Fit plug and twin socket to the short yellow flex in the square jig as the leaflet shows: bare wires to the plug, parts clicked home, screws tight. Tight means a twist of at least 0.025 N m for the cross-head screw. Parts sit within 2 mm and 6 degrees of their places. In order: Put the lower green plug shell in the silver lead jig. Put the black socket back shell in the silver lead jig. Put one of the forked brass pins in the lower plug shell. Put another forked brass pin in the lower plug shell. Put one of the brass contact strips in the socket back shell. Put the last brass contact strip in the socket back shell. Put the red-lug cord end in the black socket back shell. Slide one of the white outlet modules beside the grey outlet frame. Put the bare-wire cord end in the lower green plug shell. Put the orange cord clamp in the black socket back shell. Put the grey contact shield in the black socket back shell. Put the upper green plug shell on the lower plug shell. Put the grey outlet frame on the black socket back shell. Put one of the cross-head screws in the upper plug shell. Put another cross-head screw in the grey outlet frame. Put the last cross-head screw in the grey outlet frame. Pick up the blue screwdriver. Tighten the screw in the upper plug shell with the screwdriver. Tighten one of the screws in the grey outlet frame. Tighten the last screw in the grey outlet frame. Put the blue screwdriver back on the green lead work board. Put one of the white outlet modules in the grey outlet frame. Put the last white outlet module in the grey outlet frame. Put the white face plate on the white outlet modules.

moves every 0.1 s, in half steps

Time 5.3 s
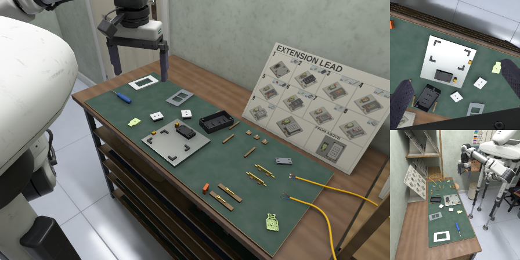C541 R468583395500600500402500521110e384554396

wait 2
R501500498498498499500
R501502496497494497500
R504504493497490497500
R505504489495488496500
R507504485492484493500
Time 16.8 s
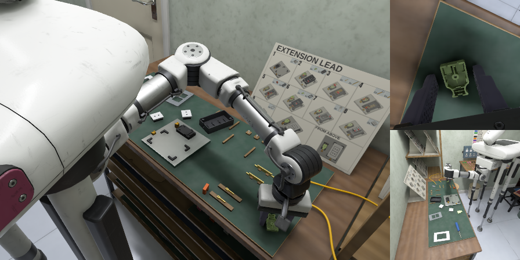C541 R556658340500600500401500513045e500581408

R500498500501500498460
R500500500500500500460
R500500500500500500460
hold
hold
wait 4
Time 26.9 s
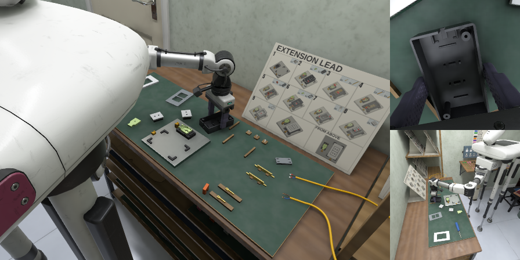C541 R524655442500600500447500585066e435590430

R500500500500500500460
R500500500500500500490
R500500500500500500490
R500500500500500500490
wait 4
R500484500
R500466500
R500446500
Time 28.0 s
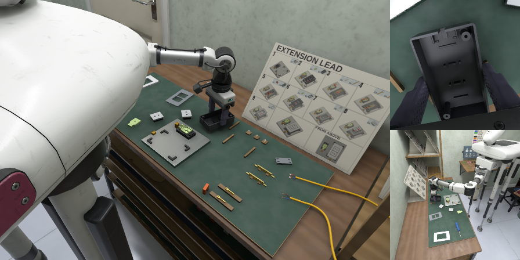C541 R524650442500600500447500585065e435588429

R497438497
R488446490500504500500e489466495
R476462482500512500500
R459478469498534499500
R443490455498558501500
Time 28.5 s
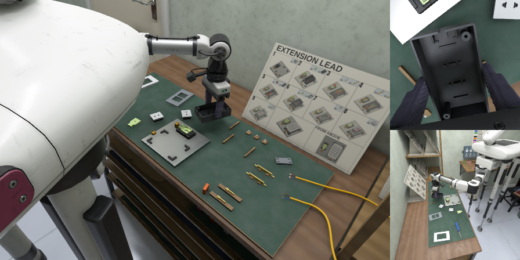C541 R518640437500600500462500592065e430583428

R421496438498578501500e417508483
R404500425498588501500e403508475
R397500419498594501500e399510467
R399502419498592501500e401516461
R411502429498582501500e414520461
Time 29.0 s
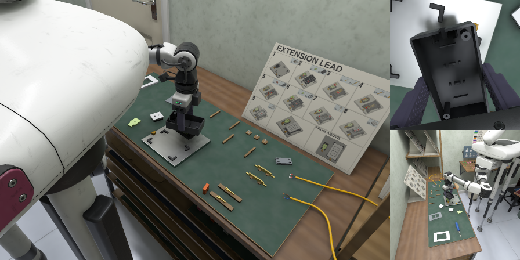C541 R494640418501600501538499592065e406585421

R426502442498570501500e431520464
R449504461498554501500e456514474
R470510476498536501500e474512484
R480528483499518502500
R483542487
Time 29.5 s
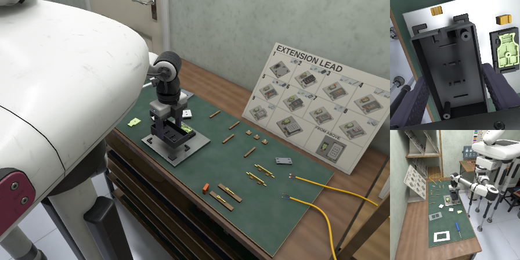C541 R483644410500600500568500573065e394590415

R488540490
R495532496
R500518500
hold
hold
hold
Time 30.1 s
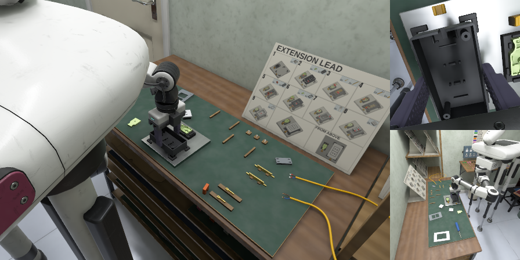C541 R482649409500600500568500573065e392593414

R500506500500502500500
R500512500
R500510500
hold
hold
hold
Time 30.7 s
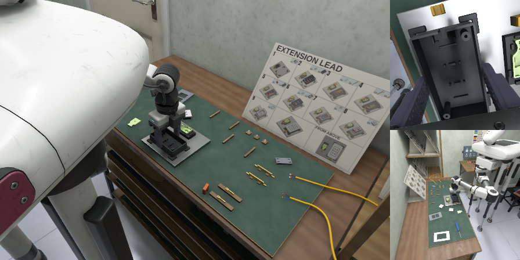C541 R482651409500600500568500573065e392594415

R500506500
R500514500
R500518500
R500520500
R500520500
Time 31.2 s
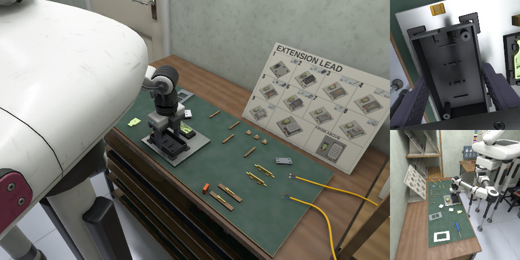C541 R482652409501600501568499573065e392595414

hold
R500512500
R502506501
R502500501
R502496501
R502494501
hold
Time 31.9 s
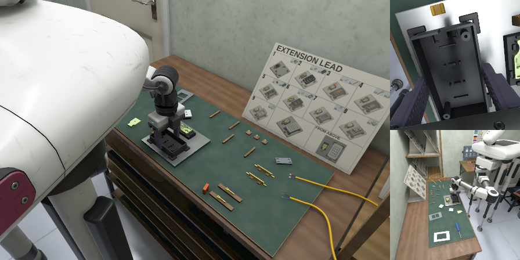C541 R482652409501600501568499573065e392596414

hold
R502494501498500501510
hold
hold
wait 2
R498500499499500502500
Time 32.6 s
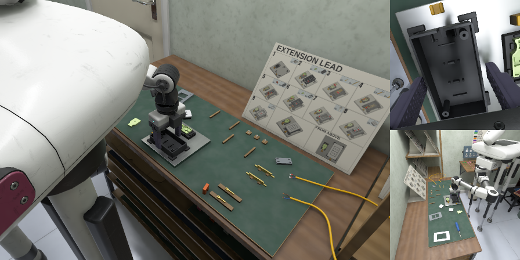C541 R482651409500600500568500573075e392595414

R498500499
hold
hold
R500486500
R502470501500502500464
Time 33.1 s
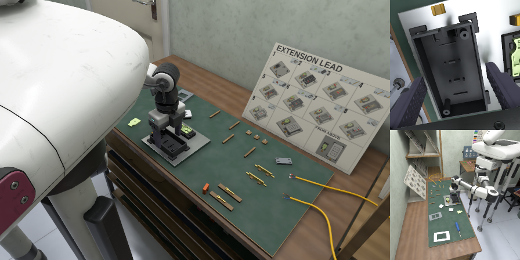C541 R482649409500600500569500573075e392595415

R513462500500506500500e512476508
R530466499500514500500e530478519
R559480497500530500500e560486537
R585492495500546500500e592494549
R602500481500554500500e610498552
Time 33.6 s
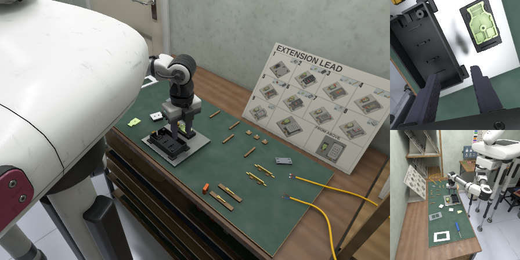C541 R496643408500600500585500553039e404590421

R602500466500558500500e618494544
R590500446508568502500
R575498431516580503500
R567498412520586502500
R564500400521584498500e624474506
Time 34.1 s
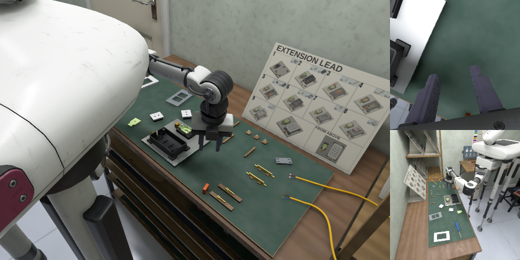C541 R517643390501599512599500489039e436587429

R561500395520580496500
R559498401517576493500
R550500417512564493500
R540502437511550493500
R528508456506534495500
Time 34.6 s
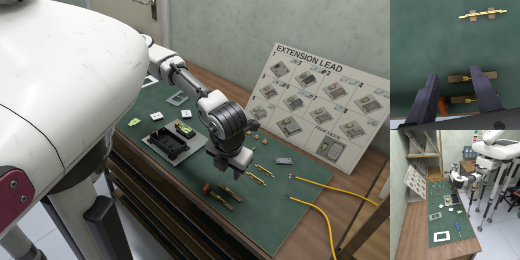C541 R530643369516596521578501437039e463583427

R517514472503522497500
R509522484501510498500
R504524493
hold
R500506500
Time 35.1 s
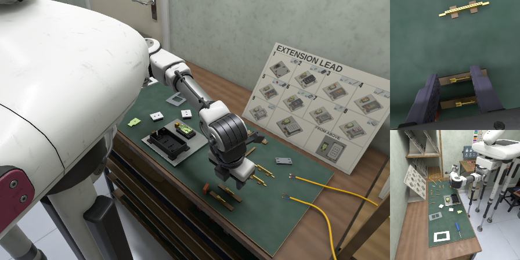C541 R532648366518596520573500432039e467586426

hold
hold
R499514496500502500500e504502499
R499530491e508510500
R500536492e511512499
R501532496
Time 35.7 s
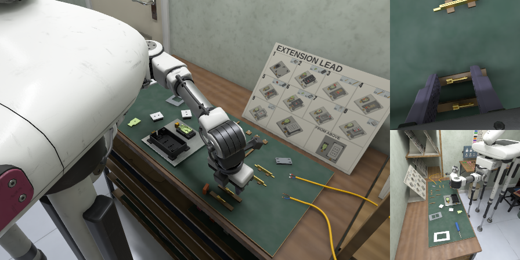C541 R531653364519596520573500431039e469587426

R500520500
hold
hold
hold
R500498500500500500461
hold
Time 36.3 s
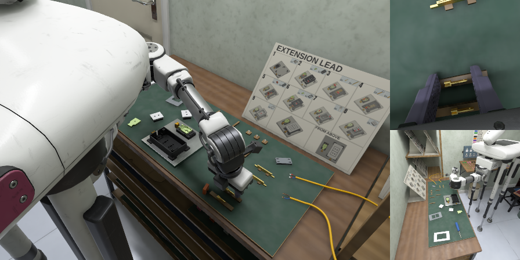C541 R531655364519596520573500431039e469588426

R500500500
hold
hold
hold
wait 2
R500484500
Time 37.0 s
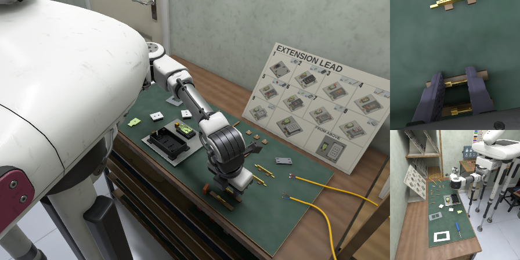C541 R531655364519596520573500431028e469588426

R500468500
R499450504
R498444512
R497452539
R495468572
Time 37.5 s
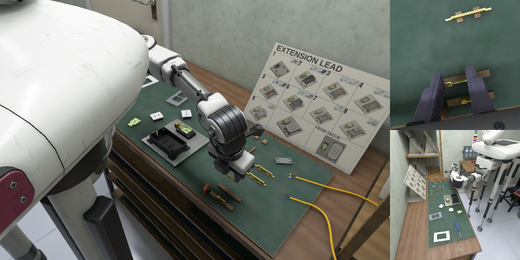C541 R531643370519596520572500431028e464584427

R490484601e399502517
R483494616e388504512
R466500619
R447502613500500500500
R427500603
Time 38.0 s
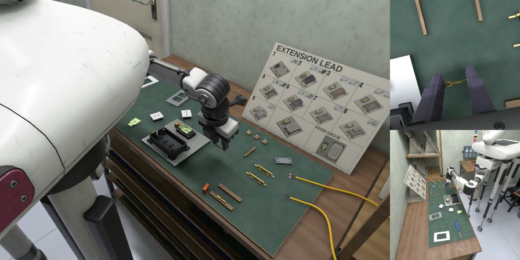C541 R523642399519596520572500431028e435586429

R415500595
R411500586e371510463
R417504579499498502500
R433512563
R451524546
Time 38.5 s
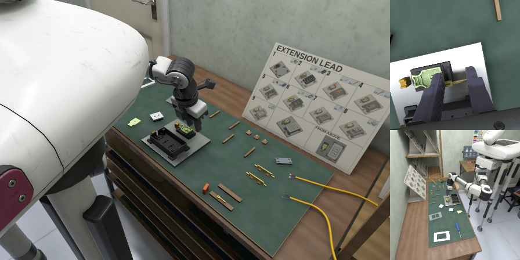C541 R502643419519596520573500432028e404591421

R473528525
R491526510500500500500
R499516502
hold
hold
hold
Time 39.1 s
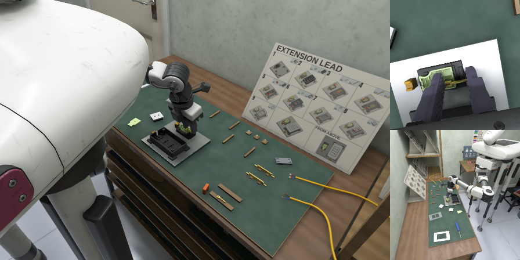C541 R500648422519596520573500432028e399594419

R500506500
R498512499
R498512499
R498506499
R497504497
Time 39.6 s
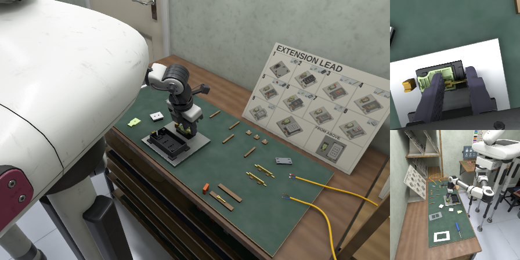C541 R500649422519596520573500432028e399595419

hold
R499504498
R500502500
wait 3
R500500500500500500510
R500500500500500500506
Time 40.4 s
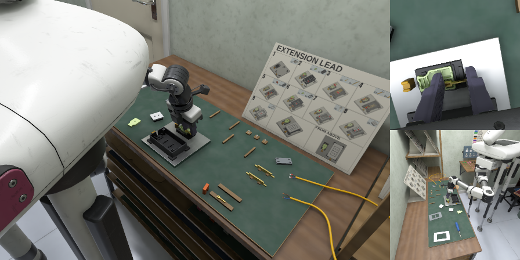C541 R500650421519596520573500432028e399595419

hold
hold
hold
hold
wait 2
R500486500
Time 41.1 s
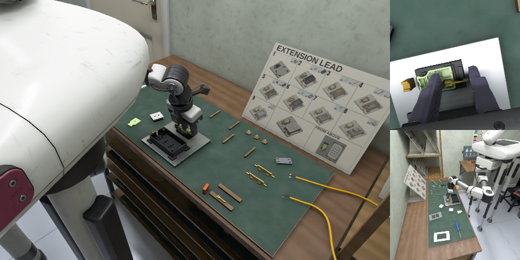C541 R500650421519596520573500432034e399595419

R503472497500500500505
R515466486
R531470468e540474519
R553482443e568472531
R569494423
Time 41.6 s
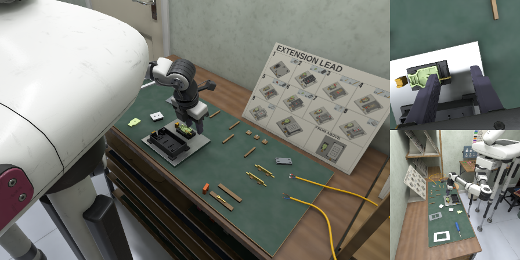C541 R506643415519596520573500432039e407590422

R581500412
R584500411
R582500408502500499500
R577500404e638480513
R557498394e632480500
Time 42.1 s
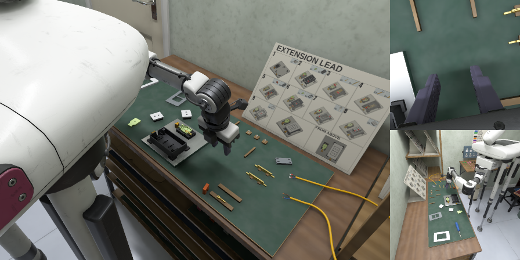C541 R527643391519596521573500432039e441586430

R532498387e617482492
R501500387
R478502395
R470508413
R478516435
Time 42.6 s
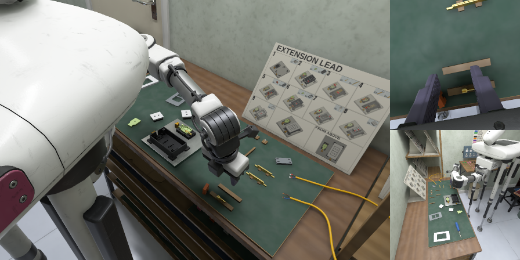C541 R527643363519596520573500432039e466583426

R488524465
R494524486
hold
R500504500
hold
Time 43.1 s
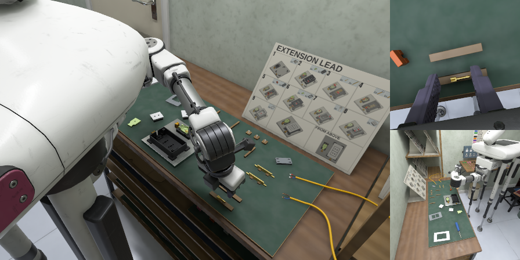C541 R525647359519596520573500432039e470585425

hold
R499516496
R500532492501500498500
R500538492e513510498
R501532496
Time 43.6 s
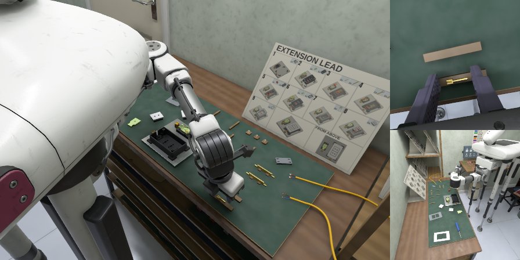C541 R525653358519596520573500432039e472587425

R500520500
R500508500
hold
hold
hold
R500500500500500500461
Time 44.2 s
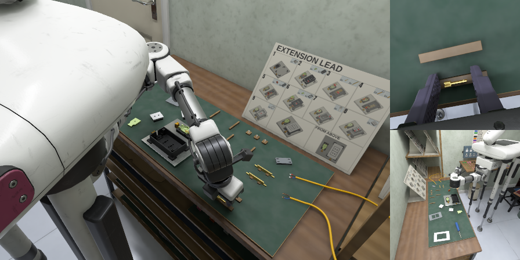C541 R525655357519596520573500432039e473588425

hold
hold
hold
hold
hold
R500482500
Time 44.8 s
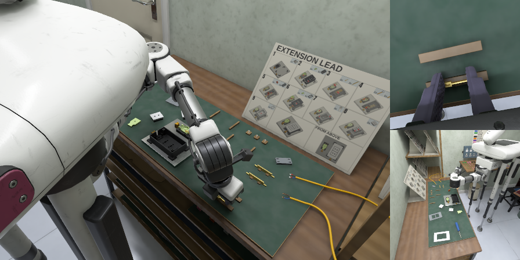C541 R525655357519596520573500432028e473588425

R499464502
R502446507
R507440517
R525452547
R538474583499500502500
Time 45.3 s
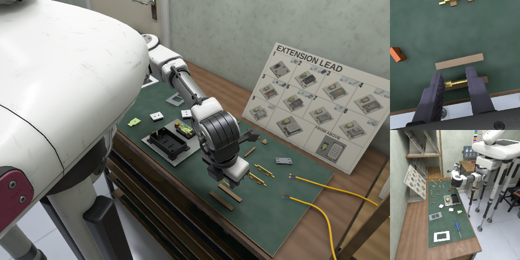C541 R528642364519596520573500431028e467583426

R531490612e418506517
R512498627e397506517
R474500626
R441500618500500500500
R422500612
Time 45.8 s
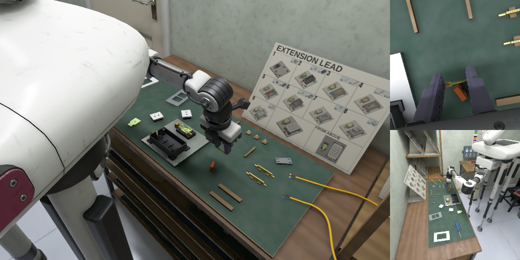C541 R524642395519596520573500431028e439586429

R416500610
R415500606e362514466
R421502601e378512461
R435512583499498502500
R452522561
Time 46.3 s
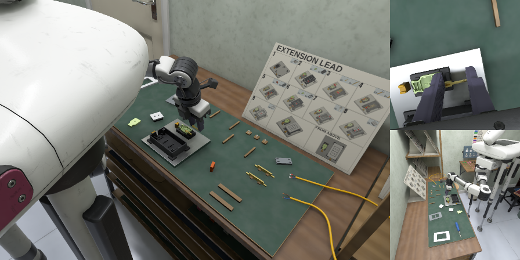C541 R505643421519596520573500432028e406591422

R473530534
R489528515
R499518504
hold
hold
hold
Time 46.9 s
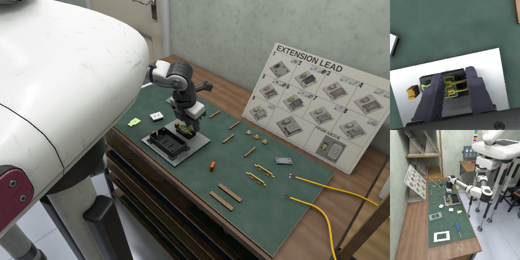C541 R502648424519596520573500432028e402594420

R500508500
R500514500500502500500
hold
R498504499
hold
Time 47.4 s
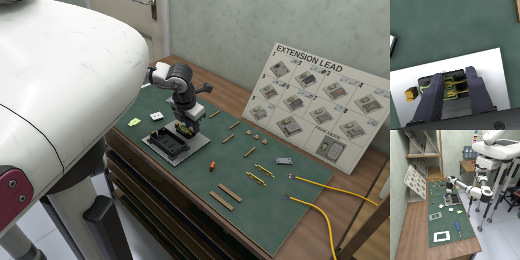C541 R502649424519596520573500431028e401595420

R497504497
R499504498
R500506500
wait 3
R500500500500500500510
R500500500500500500506
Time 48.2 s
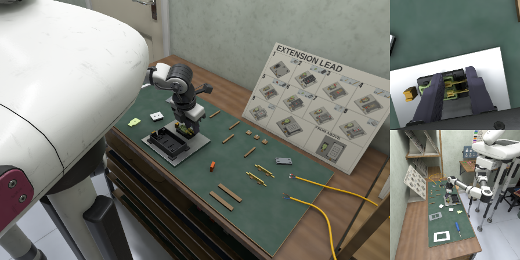C541 R502650424519596520573500431028e402595420

hold
hold
hold
hold
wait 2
R500486500
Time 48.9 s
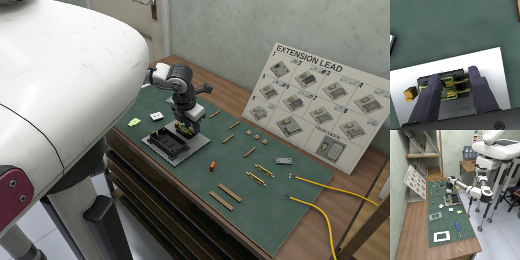C541 R502650424519596520573500431034e402595420

R503470497500500500527
R520466483498500501500
R541472462495500503500e558474524
R567484439492500506500e593474537
R584494423491500510500e628476541
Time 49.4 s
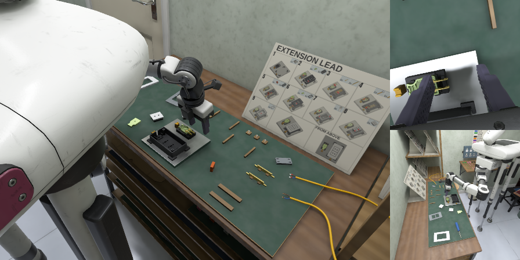C541 R510643417516597517573500431061e412590424

R594500412488500511500e643486537
R596500410488500511500e647488526
R597500408489500509500e649492512
R596500410489500509500e649498499
R596500412489500509500e641500489
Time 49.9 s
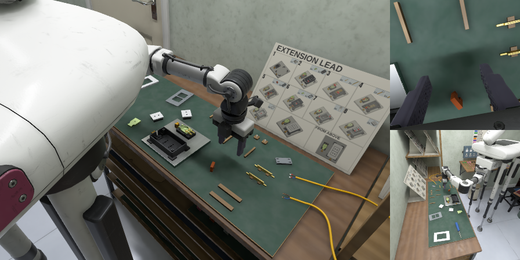C541 R534643393507600507573500431061e450587430

R590502419489500509500e630500479
R571512432491500508500
R553522451494500505500
R529528473
R512526489498500499500
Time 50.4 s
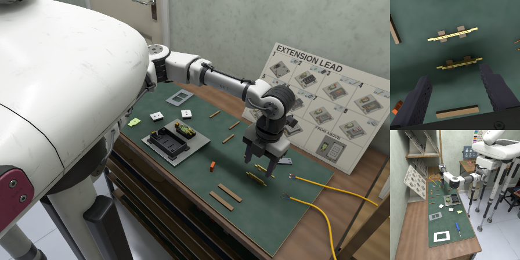C541 R551647377500600501573500431061e474590425

R502516499
R500506500
hold
hold
R501516498
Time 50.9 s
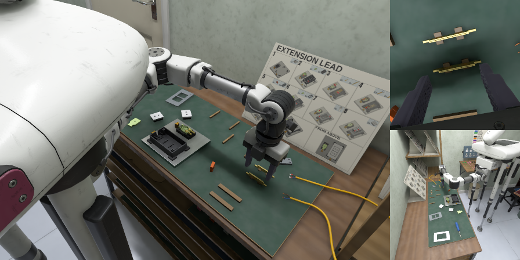C541 R551649377500600500573500432061e474591425

R501530496
R501538496e504516499
R501532498e502508499
R500518500
R500506500
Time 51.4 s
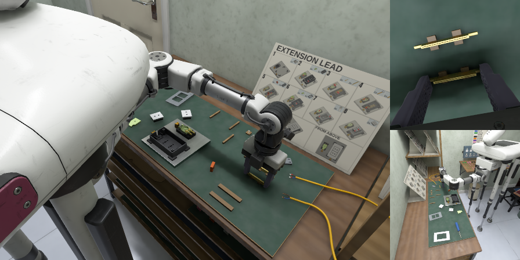C541 R551657377500600500573500432061e475594424

hold
hold
R500502500500502500460
R500502500500502500460
R500500500500500500460
hold
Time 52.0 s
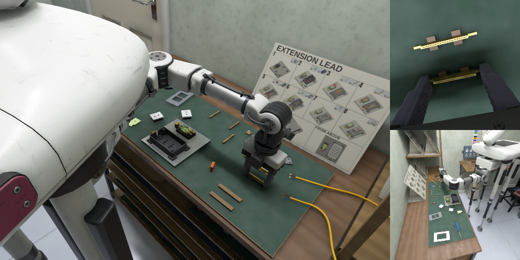C541 R551657377500600500572500431056e475594424

R500500500500500500460
R500500500500500500490
R500500500500500500490
R500500500500500500490
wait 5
R500484500
R500466500
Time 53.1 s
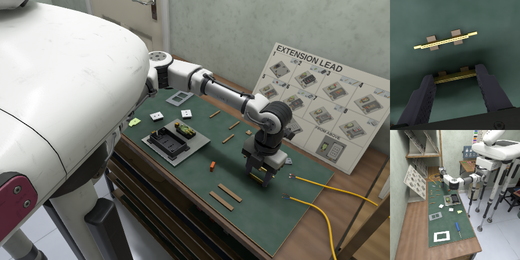C541 R551656377500600500572500431051e475594424

R498446501
R493440504
R471444512e471468506
R445458523e443474514
R415476539e408488522
